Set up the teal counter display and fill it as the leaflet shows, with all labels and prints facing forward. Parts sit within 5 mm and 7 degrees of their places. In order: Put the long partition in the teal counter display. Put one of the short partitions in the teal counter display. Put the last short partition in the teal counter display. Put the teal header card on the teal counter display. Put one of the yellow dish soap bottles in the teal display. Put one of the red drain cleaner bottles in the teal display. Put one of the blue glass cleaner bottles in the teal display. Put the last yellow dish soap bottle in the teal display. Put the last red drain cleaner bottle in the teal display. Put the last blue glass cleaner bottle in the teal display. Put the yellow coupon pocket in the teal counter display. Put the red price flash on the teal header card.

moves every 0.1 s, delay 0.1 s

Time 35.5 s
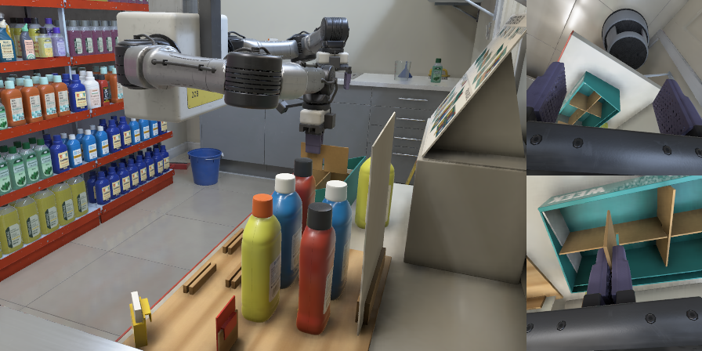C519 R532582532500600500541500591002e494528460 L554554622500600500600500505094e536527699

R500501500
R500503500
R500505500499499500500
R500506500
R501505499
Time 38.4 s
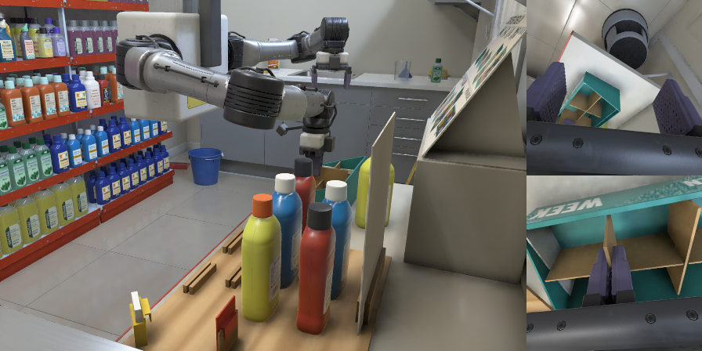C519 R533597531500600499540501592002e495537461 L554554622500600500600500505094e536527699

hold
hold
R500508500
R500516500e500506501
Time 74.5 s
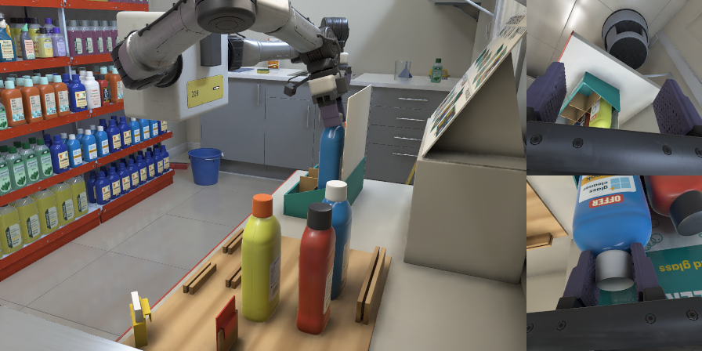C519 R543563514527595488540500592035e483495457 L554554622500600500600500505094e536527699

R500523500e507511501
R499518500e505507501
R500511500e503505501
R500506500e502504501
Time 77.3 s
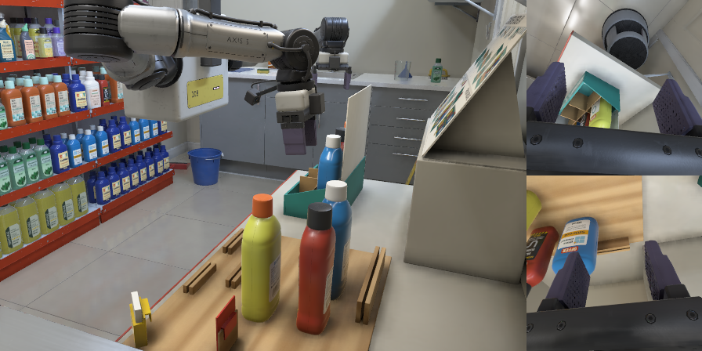C519 R516560454511599496538500593060e432507432 L554554622500600500600500505094e536527699

R479500444501500504500
R479500445501500505500
R479500445501500505500e485507499
R480500446501500504500e487503500
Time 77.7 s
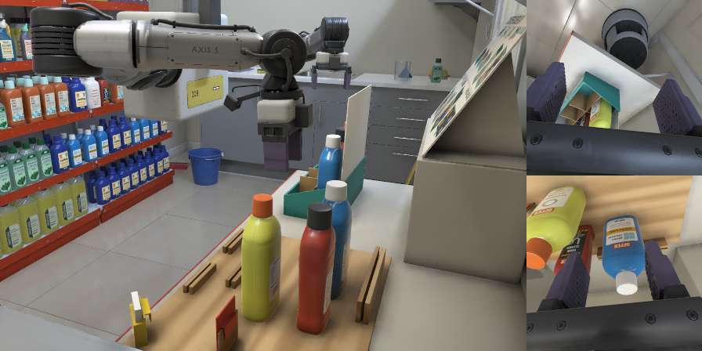C519 R506560430505600498537500593060e422513431 L554554622500600500600500505094e536527699

R481500449501499504500
R485500461
R491499475500500502500
R497499487
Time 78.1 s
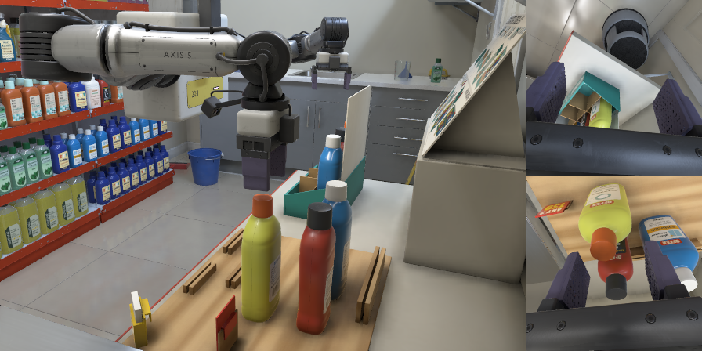C519 R500560412501600500536499593060e420514431 L554554622500600500600500505094e536527699

hold
hold
R500500500
R500501500
R500507500
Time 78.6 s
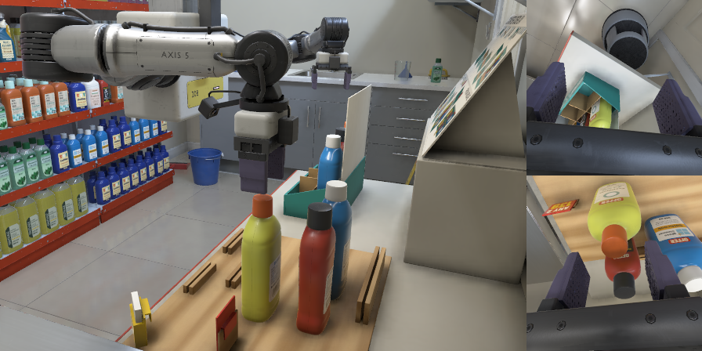C519 R500560411500600500537500593060e420514431 L554554622500600500600500505094e536527699

R500514500
R500519500
R500520501
R500518501
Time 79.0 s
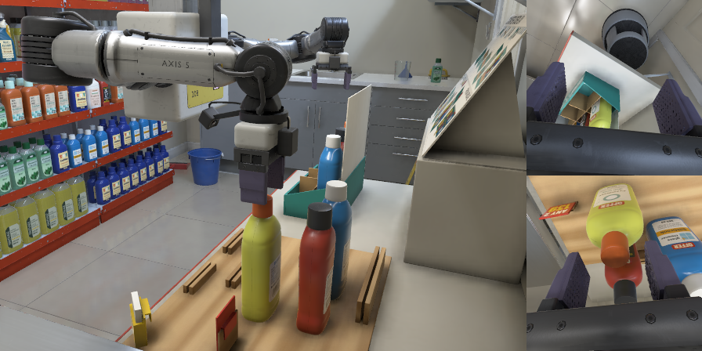C519 R500567411500600500537500593060e420516431 L554554622500600500600500505094e536527699

R500515500
R500509500
hold
hold
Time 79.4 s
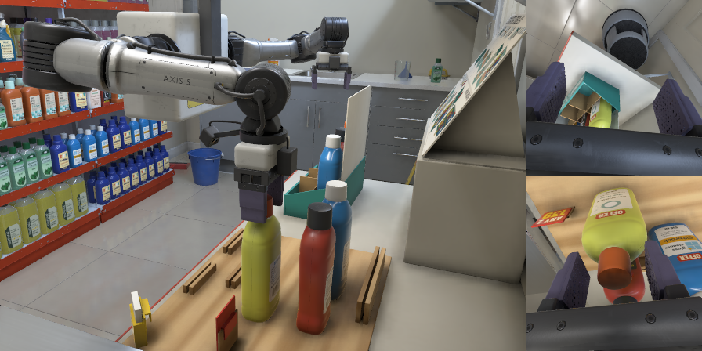C519 R500572411500600500537500593060e421517431 L554554622500600500600500505094e536527699

R500500500500500500460
R500500500500500500460
R500500500500500500460
hold
R500500500500500500460
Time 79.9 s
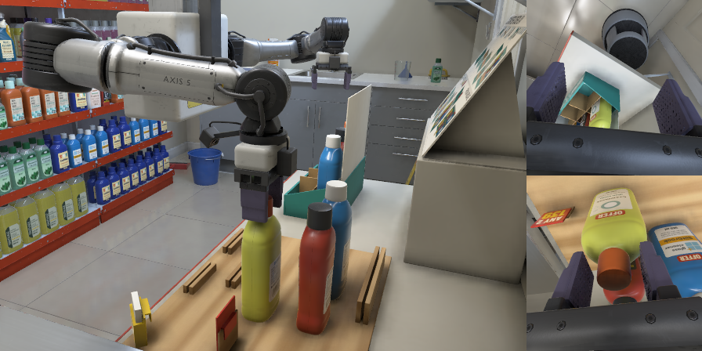C519 R500572411500600500537500593042e420517431 L554554622500600500600500505094e536527699

R500500500500500500460
R500500500500500500467
hold
R500498501
R501493506
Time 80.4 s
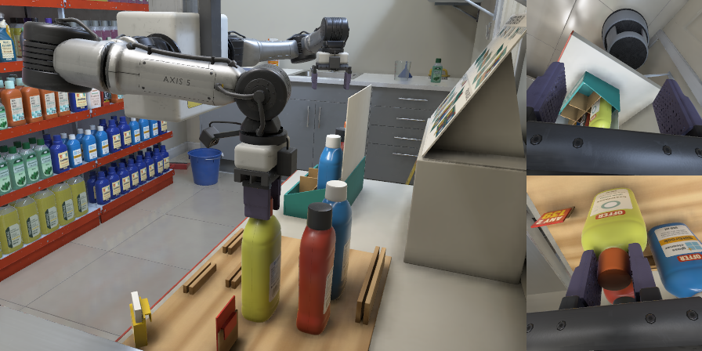C519 R500572411500600500537500593031e420517431 L554554622500600500600500505094e536527699

R504487515
R507483529500501500500
R510483543
R511484550
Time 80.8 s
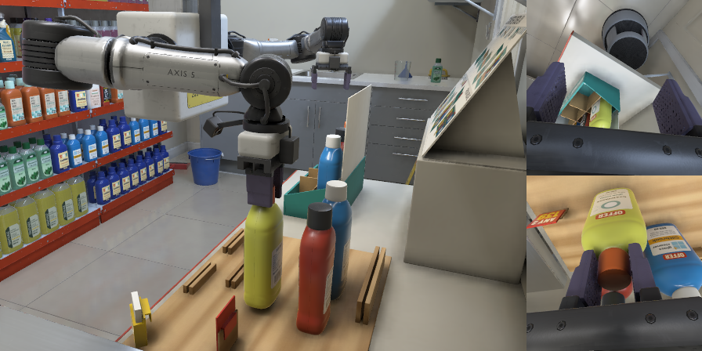C519 R501567421500600500537500593031e421516431 L554554622500600500600500505094e536527699

R511485551e510489501
R511485551e514486502
R511485551e516487502
R511485551e521486503
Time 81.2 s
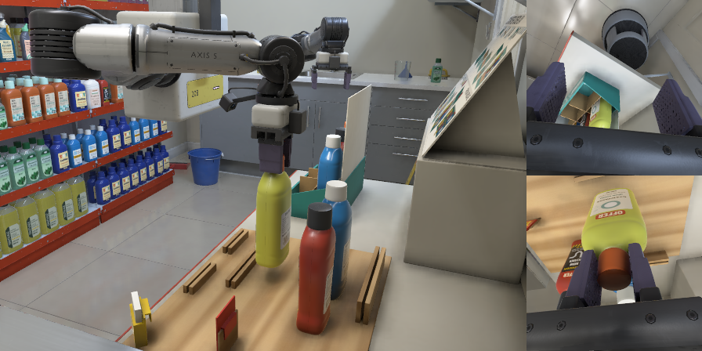C519 R506561443500600500537500593031e426511432 L554554622500600500600500505094e536527699

R511485552e524484504
R511485551500501500500e526483505
R511485551e529482507
R511486552e531480509
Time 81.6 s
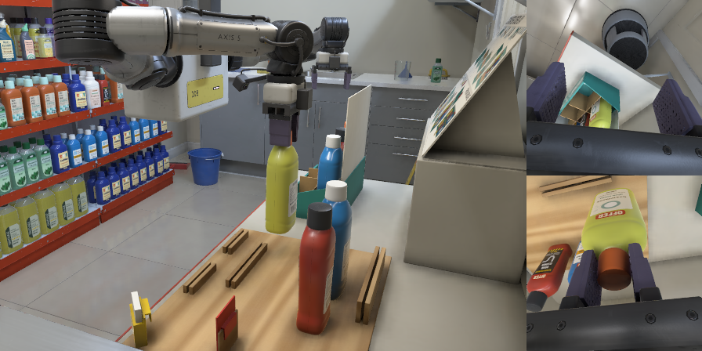C519 R510555465500600500538500592031e437504434 L554553622500600500600500505094e536527699

R511485552e533479512
R511485552e535479515
R511485551e536479517
R512486551e537478520
